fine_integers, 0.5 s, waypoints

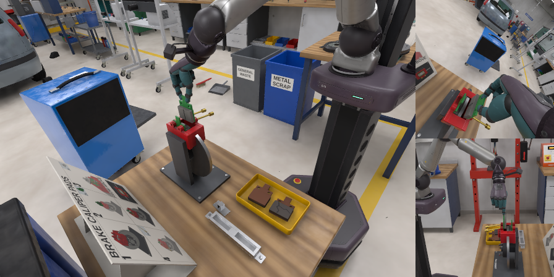R 616 -217 1129, 5 0 -100, 14 -99 1, 7, tips 15 31 124, 16 61 126, 7 45 63, -10 43 56, -22 41 51. Base. Camera 905 360 1450, -42 -68 -61, -81 58 -10
61630,-21737,112921,31268,2273,736,671,1515,3131,12414,1576,6060,12568,679,4544,6310,-1011,4256,5588,-2179,4141,5113,0,0,0

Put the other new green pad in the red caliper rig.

61536,-21711,108458,31266,2307,694,0,1694,4812,11869,1858,4266,11868,674,4517,6320,-1056,4215,5633,-2129,4098,5147,-60,19,1
